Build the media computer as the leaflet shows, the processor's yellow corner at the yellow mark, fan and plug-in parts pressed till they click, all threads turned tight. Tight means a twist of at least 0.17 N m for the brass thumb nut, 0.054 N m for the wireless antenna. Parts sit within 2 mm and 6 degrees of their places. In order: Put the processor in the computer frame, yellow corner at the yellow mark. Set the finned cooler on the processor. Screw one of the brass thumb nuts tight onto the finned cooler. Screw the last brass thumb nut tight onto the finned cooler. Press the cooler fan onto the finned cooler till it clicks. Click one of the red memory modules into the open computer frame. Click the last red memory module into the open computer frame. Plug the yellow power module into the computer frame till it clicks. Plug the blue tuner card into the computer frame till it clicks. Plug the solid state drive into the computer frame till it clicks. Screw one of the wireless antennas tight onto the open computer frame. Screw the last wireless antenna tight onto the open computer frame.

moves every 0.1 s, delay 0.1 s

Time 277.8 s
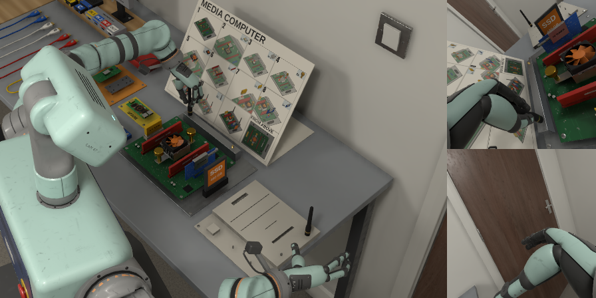C546 R548762437535534587594489467080t513490603i518589604m503590605e476799362 L479806593499600500405499532006t514469604i517449607m503452605e410748553

L500498498500449499500t499503500i500496499m500494500
L501498497500455498500t499503500i500498499m500496500
L501498496500458499500
L501498497500456499500i500501500e498505499
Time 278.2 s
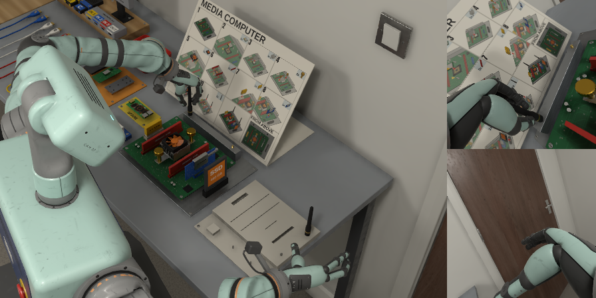C546 R548763437535534587594489467080t513490603i518589604m503590605e476799362 L480806592499600500409499459014t513473604i517446605m503447605e397737555

L501497499500453499500
L500497500501449499500
L501497500501446500500
L501498500501445500500
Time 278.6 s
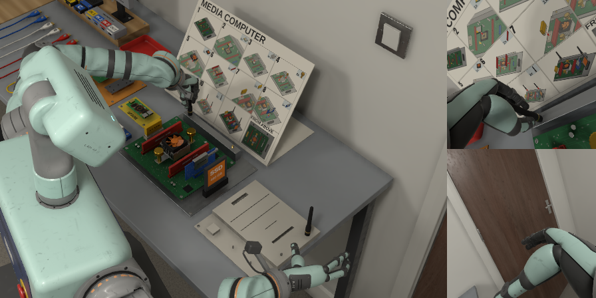C546 R548762437535535587594489467080t513490603i518589604m503590605e477799362 L480806592500600499459499409014t513474604i517447606m503447605e398741554

L501498500501445501500t500499500i500502500m500502500
L501498499500445501500t500496500i500506500m500505500
L501498499500446501500
L500498498501463502500t500496501i500506500m500505500
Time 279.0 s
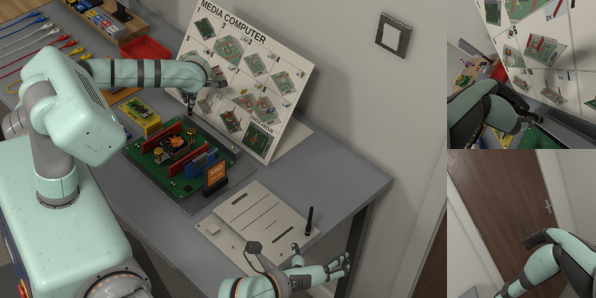C546 R548763437535535587594489467080t513490603i518589604m503590605e477799362 L481806592501600499530499405011t513473604i517449606m503449605e414751552

L500498498500485502500t500497501i500502500m500505500
L499498498t500496500i500501499m501500500
L498498497500500500500t500494499
L499499498t500495498i500507498m500503498
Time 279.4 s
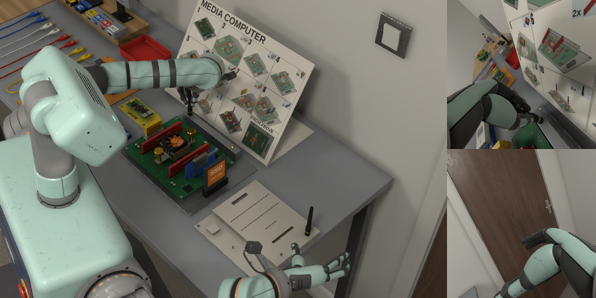C546 R548763437535534587594489467080t513490603i518589604m503590605e476799362 L481806592500600500560500420004t513469605i518451606m503452606e424753551

Lt500491497i500511497m500506498
L499498498500501500500
L499498498500518500500t500491497i499509497
L499498498500540500500t500489496i498509496
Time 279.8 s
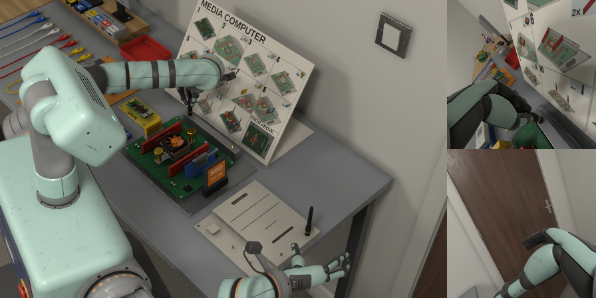C546 R548763437535535587594489467080t513490603i518589604m503590605e476799362 L481806592500600500559500419001t513468605i519453606m503454605e423754551

L498498498500551500500t501488495i498509496
L498499498500555500500e457478506
L498499498500556500500
L498498498499556500500
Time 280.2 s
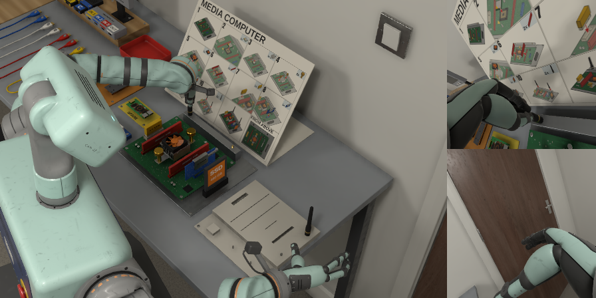C546 R548762437535534587594489467080t513490603i518589604m503590605e476799362 L481806592500600500494500400000t514467604i518453606m503454605e407748553

L498498499499553500500t500489496
L498499499500550500500
L498499499500547500500
L498498500500544499500
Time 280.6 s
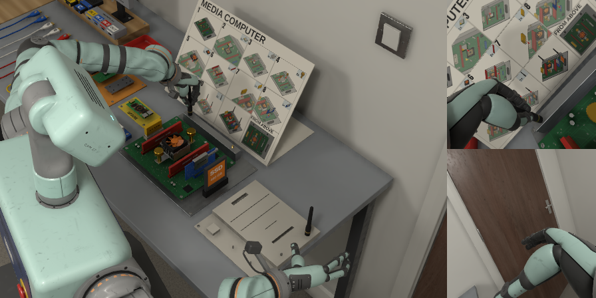C546 R548762437535534587594489467080t513490603i518589604m503590605e477799362 L480806592499600500419499442000t514466604i518453606m503454605e396738554

L499498501500543499500e506521497
L499498501500546500500
L498498501500552500500
L499499501500556499500
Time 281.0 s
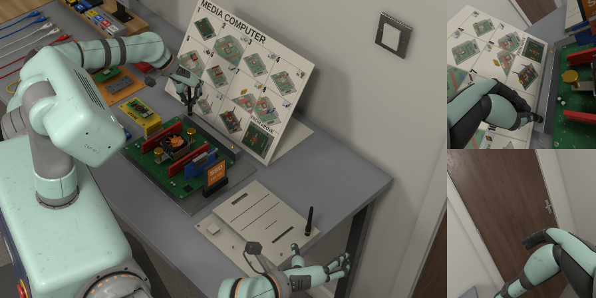C546 R548763437535534587594489467080t513490603i518589604m503590605e477799362 L480806592499600500400499497000t514466604i518453606m503455605e399744553

L500499501500555499500t498491497i499509497
L501498499500536500500t499496499i500504499m500501499
L500498498500512500500t500501500i500500499m500499500
L499498499500483500500t500501500i500499500m500498500
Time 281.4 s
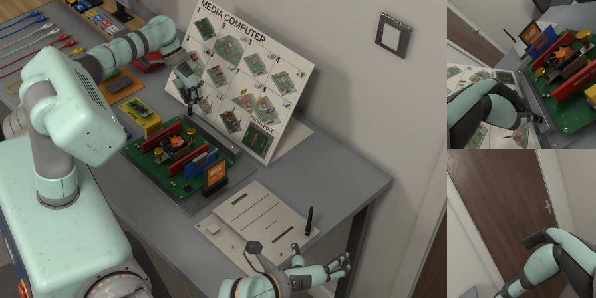C546 R549763437535535587594489467080t513490603i518589604m503590605e477799362 L480806593500600500423500563001t515467604i518452606m503455605e421749553

L499498499500459500500t500501499i500498500m500498500
L498498498501448500500t500502499i500498500m500497500
L499498498501446500500t500504500i499496500m500495500
L501498498500449499500t499505500i499497499m500494500
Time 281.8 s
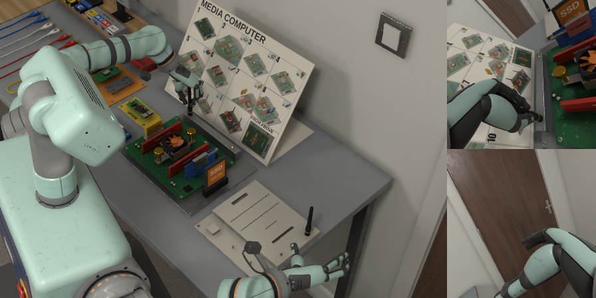C546 R548762437535534587594488467080t513490603i518589604m503590605e476799362 L479806593498600501400498509007t515469604i518449606m503451605e404748553

L501498497500453499500i499498499
L501498496500455499500t498502500i500500499m500499500
L501498497500454499500e498506498
L501498499501451499500i500501500
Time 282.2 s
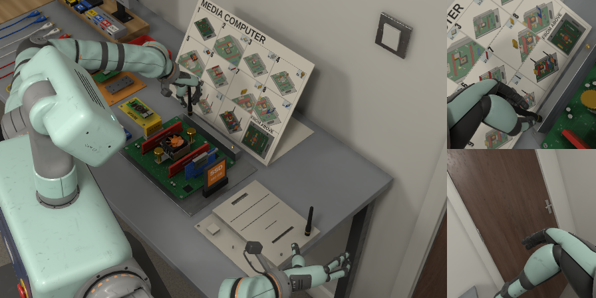C546 R548763437535535587594489467080t513490603i518589604m503590605e477799362 L480806592498600500414498449014t514473604i517446605m503447605e396738554

L501497501501447499500
L501497501501445499500
L501498500501445500500
L501498499501445501500t500498500i500502500m500503500
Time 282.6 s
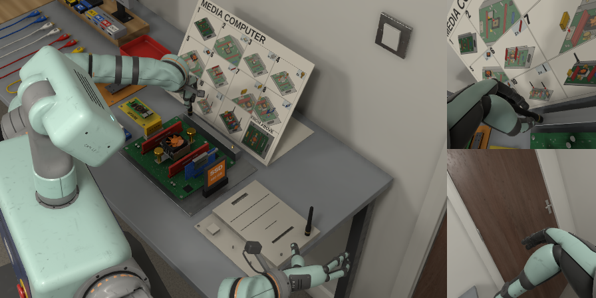C546 R548763437535535587594489467080t513490603i518589604m503590605e477799362 L480806592501600499485499401014t513474604i517447605m503447605e402747553

L500498499500445502500t500496500i500504500m500505500
L500498499500450501500
L500498498500470501500t500496500i500504500m500505500
L500498498500489501500t500497500i500504500m500505500
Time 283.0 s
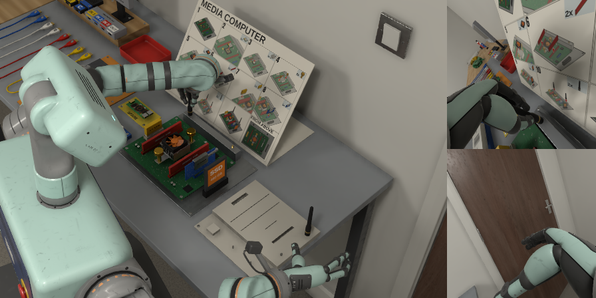C546 R549763437535535587594489467080t513490603i518589604m503590605e476799362 L481806592501600500556499417007t513470604i517450605m503452605e421756550

L499498498500497501500t500497500i500499500m501500500
Lt500500499i500501500m501501500
L499499498500499500500t500495498i500505498m500502498
L500499498500504500500t501491497i500508497m500505498
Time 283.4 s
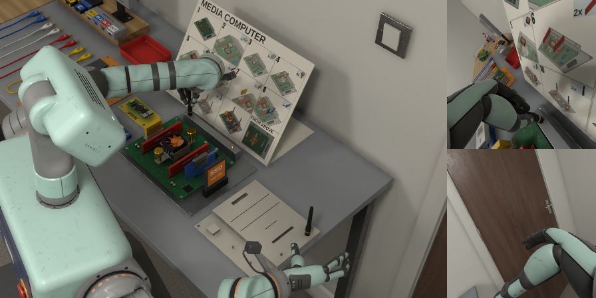C546 R548762437535534587594489467080t513490603i518589604m503590605e476799362 L481806592500600500560500420005t513469604i518450606m504453606e424756549

L499499498500525500500t501489497i499509497
L498498498500545500500e459487509
L498498498500554500500t500492497
L498499498500556500500t499491497
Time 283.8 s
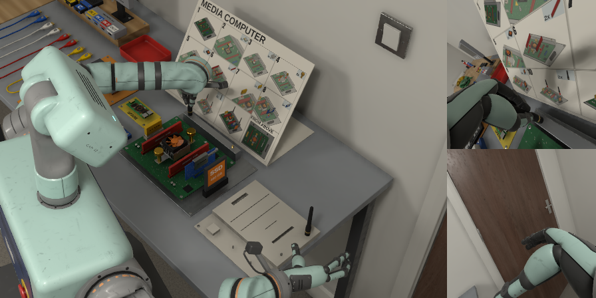C546 R548763437535534587594489467080t513490603i518589604m503590605e476799362 L481806592500600500519500402001t514467604i518452605m503455605e414754551

L498499499500556500500
L498499499499555500500t499492497
L498499498499553500500
L498499499500550500500
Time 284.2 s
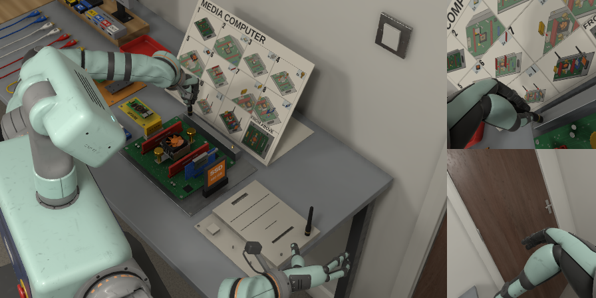C546 R548762437535534587594489467080t513490603i518589604m503590605e477799362 L480806592499600500440499420001t514466604i517451606m503455605e398744553

L498499500500547499500
L499498500500545499500i500510496
L499498501500546500500
L499499501500550500500
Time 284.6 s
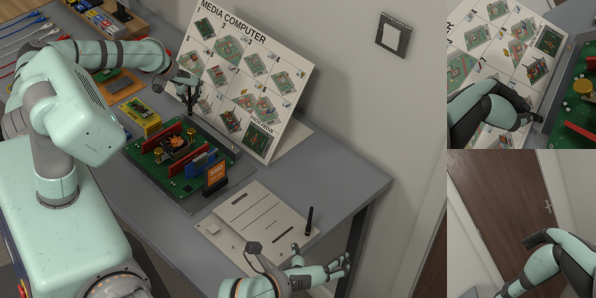C546 R548763437535534587594489467080t513490603i518589604m503590605e477799362 L480806592499600500402499479001t514467604i518452605m503455605e396740554

L499499500499554499500
L500498500499556500500
L500498500500547500500t499495498i499505498m500502499
L500498499500524500500t500499500i500501500m500501500
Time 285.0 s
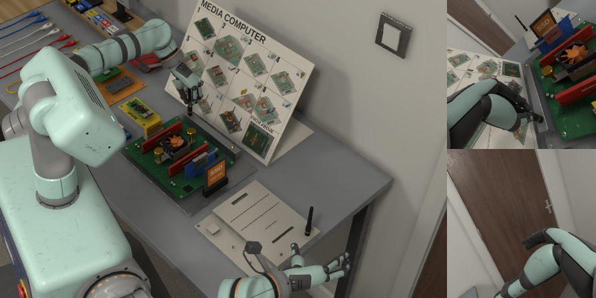C546 R548763437535535587594489467080t513490603i518589604m503590605e477799362 L480806593500600500416500555000t514467604i519453605m503455605e413749553

L500498498500497501500t500501500i500499500m500499500
L499498498500470501500t500502500i500499500m500498500
L498499498500453500500t499502500i500498500m500497500
L499498498501446500500t500502500i500497500m500497500
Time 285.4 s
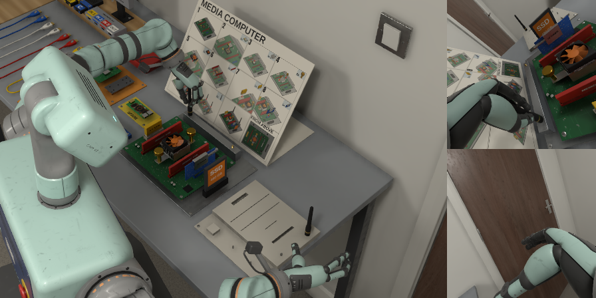C546 R549763437535534587594489467080t513490603i518589604m503590605e477799362 L480806593499600500412499548004t515469604i519451605m503454605e413749553

L500498498501446500500i500497500m500496500e462474501
L501498497500451499500i500497500
L501498497500456498500t500501500m500499500
L501498497500456499500t499501500i499500500m500498500e496500499
